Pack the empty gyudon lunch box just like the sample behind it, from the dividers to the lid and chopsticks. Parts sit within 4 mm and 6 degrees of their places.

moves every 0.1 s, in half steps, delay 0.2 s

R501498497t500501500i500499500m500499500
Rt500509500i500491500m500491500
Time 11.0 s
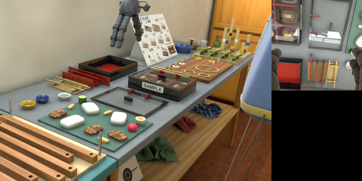C520 R494564586500600500448500415152t500408677i515590678m485590678e577445647

Rt500512500i500488500m500488500
Rt500511499i500489499m500489499
Rt500508499i500490499m500490499
Rt500507500i500489500m500489500
Rt500506500i500488500m500488500
Rt500506500i500488500m500488500
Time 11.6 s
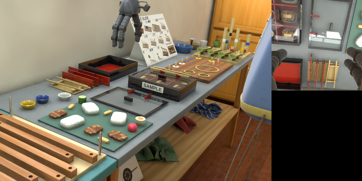C520 R494564586500600500448499415131t500422676i515575678m485575678e577446647

Rt500507500i500488500m500488500
Rt500508500i500488500m500488500
Rt500508500i500488500m500488500
Rt500509500i500488500m500488500
Rt500509500i500488500m500488500
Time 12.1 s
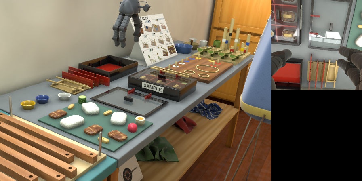C520 R494564586500600500448499415102t500432677i515557678m485557678e577446647

Rt500510500i500488500m500488500
Rt500510500i500488500m500488500
Rt500510500i500488500m500488500
Rt500512500i500488500m500488500
Rt500512500i500488500m500488500
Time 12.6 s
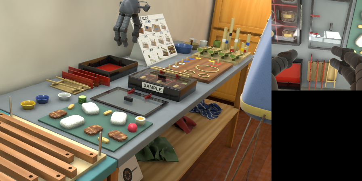C520 R494564586500600500448499415071t500447677i515540678m485540678e577446647

Rt500512500i500488500m500488500
Rt500512500i500489500m500489500
Rt500512500i500495500m500495500
Rt500513500i500496500m500496500
Rt500512500
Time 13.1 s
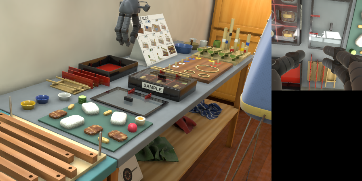C520 R494564586500600500448499415036t500464677i515522678m485522678e577446647

Rt500507498i500493498m500493498
Rt500503500i500499500m500499500
Rt500502500i500501500m500501500
hold
hold
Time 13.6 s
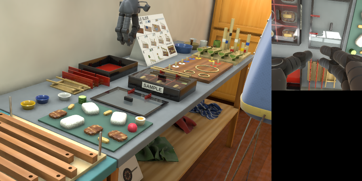C520 R494564586500600500448499415015t500479676i515516677m485516677e577446647

hold
hold
R502496495
R502494495
hold
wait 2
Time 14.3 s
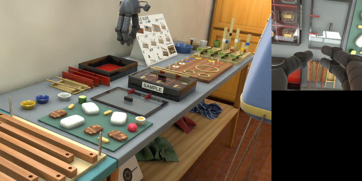C520 R494564586500600500448500415016t500480676i515519678m485519678e577445647

R503498501 B500500501
R508498507500502500500 B500501504
R514498515500504500500 B500502508
R520498524500506500500 B500502512
R524498533500506500500 B500503515
R529496539502506499500 B500504518
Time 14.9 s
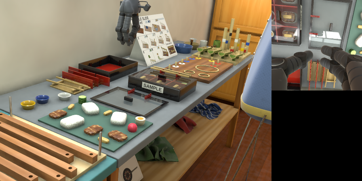C520 R494564586500600499447499415016t500480676i515519678m485519678e577446648

R533496545502508499500e542502530 B501504520
R535498546500508500500e546502532 B501504522
R536498550500510500500 B500505522
R536496548500510500500 B500505522
R536496544502508499500 B500504521
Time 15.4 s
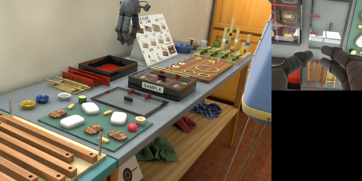C520 R494564586500600499448499415016t500480676i515519678m485519678e576446650

R532498542502508499500 B500504520
R529498537502506499500 B500504518
R524498530500506500500e530504522 B501503515
R517496522 B501502511
R510496514500502500500 B500501507
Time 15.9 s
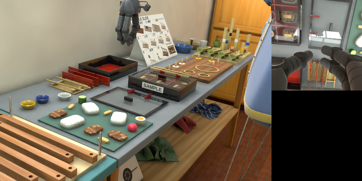C520 R494564585499600500448500415016t500480676i515519678m485519678e574448652

hold
R504496499
hold
hold
hold
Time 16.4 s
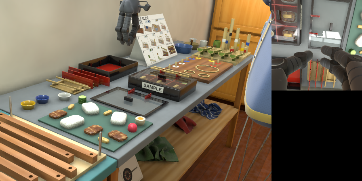C520 R494563586499600500448499415016t500480676i515519678m485519678e574448653

R493502504500484500500
R484508511500466500500
R471516521502442499500
R462522527502424499500e480500487
R457524531502414499500e479498485
R457524533502412499500e477500484
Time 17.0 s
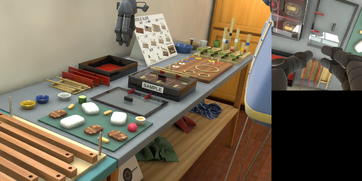C520 R491566588500600500469500405016t500480676i515519678m485519678e572449652

R459524530502412499500e475504484
R459522532502414499500e474502482
R457524531502412499500e473500478
R455526533501410498500e471500477
R455526533501408498500e468502474
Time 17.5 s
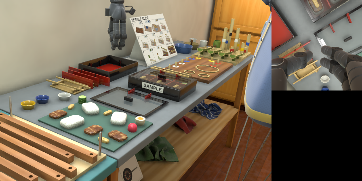C520 R479573597501600501545500411016t500480676i515519678m485519678e566448647

R455524533501408498500e468500474
R455524531499408498500e467500472
R455524533499408498500e464500469
R455526533499408498500e463500465
R455524533499408498500
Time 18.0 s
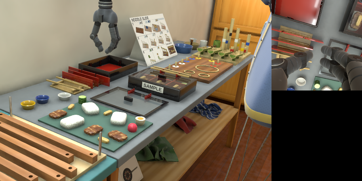C520 R467580607503600503596498472016t500480676i515519678m485519678e558447640

R455524533499408498500
R455526531501408496500
R457538531501412496500e457538479
R460550528499418498500e462568505
R473560522499440498500e470578519
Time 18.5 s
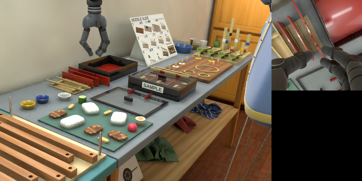C520 R455588616504600504585495552016t500480676i515519678m485519678e548446629

R486556510500468500500e479572521
R496536499e488550516
R501512498501498502500e494528510
hold
hold
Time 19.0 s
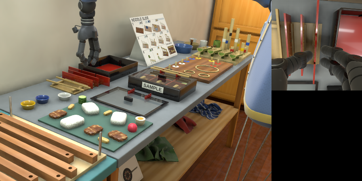C520 R449602621504600505555494583016t500480676i515519678m485519678e541461632

R503514495e494530510
R503530495e493552519
R505542496e492566523
R503540497t500504500i500496500m500496500e494564523
R503536497t500505500i500495500m500495500e494568523
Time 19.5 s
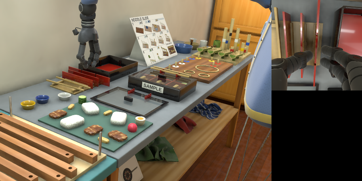C520 R449605621503600505555494583016t500480676i515519678m485519678e541466635

R501528496e495562518
R501516498t500505500i500495500m500495500e494542510
R501504498t500505500i500495500m500495500
Rt500505500i500495500m500495500
Rt500501500i500499500m500499500
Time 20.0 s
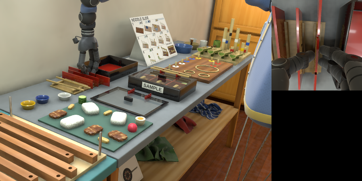C520 R449614621504600505555494583006t500485676i515514678m485514678e541479640

Rt500507497i500495498m500495498
Rt500514493i500489495m500489495
Rt500519490i500485493m500485493
hold
R501492498t500518491
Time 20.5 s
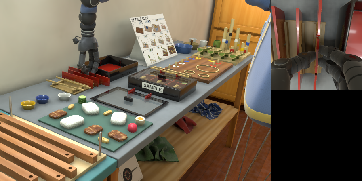C520 R449614621503600505555494583000t500489676i515511678m485511678e541479640

R501472498m500485494
R502448499502502499500i500485494
R507422510500514500500
R514410527501530502500
R524434556499556502500
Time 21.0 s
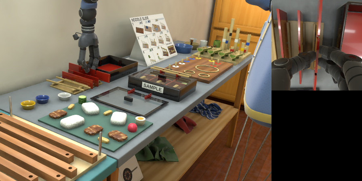C520 R449607621504600506556493583000t500489676i515511678m485511678e542476640

R534468578499580502500
R540494589498592501500
R540498589498592501500e542532546
R538496585499592498500e541530541
R540496584499592498500e540532539
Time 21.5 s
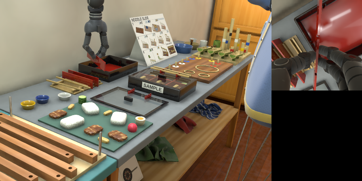C520 R457596639504600502594496535000t500489676i515510678m485511678e554475651

R540498584499592498500e537532535
R539502580501586498500e529510523
R530508562501566498500e516504512
R517514537501544498500
R509512516499522498500
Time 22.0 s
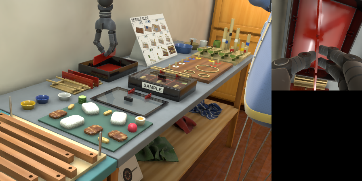C520 R467597661505600497590494457000t500489676i515510678m485511678e566480661

hold
hold
hold
hold
R501496498
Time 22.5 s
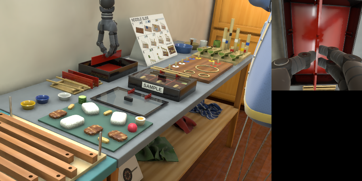C520 R468600664506600496583493445000t500489676i515510678m485511678e568481663

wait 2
R501494496502500499500
R499494496504500499500
R499494496505500496500
R501496498505498496500
R501496498505498496500
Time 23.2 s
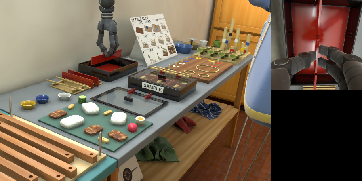C520 R468599664506600497583493445000t500489676i515510678m485511678e567481662

R499496498
R499498496503500497500
R501504498
R501506498
R501506498
